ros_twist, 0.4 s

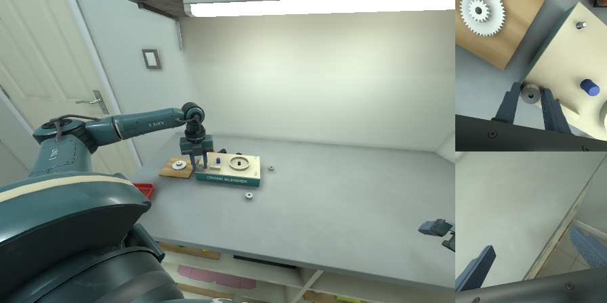R 451 -203 153, 69 -18 -70, -26 -96 -1, 110. L 394 429 67, 0 0 -100, 77 -64 1, 32. Base. Head 39 34. Camera 99 55 444, 65 52 -56, 62 -78 0

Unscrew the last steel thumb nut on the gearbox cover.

right_twist: {linear: {x: 0.000, y: 0.000, z: 0.000}, angular: {x: 0.00, y: 0.00, z: 0.00}}
right_gripper: {position: 0.110}
left_twist: {linear: {x: 0.000, y: 0.000, z: 0.000}, angular: {x: 0.01, y: -0.02, z: -1.93}}
left_gripper: {position: 0.000}
cmd_vel: {linear: {x: 0.000, y: 0.000}, angular: {z: 0.000}}
head: {pan: 0.00, tilt: 0.00}
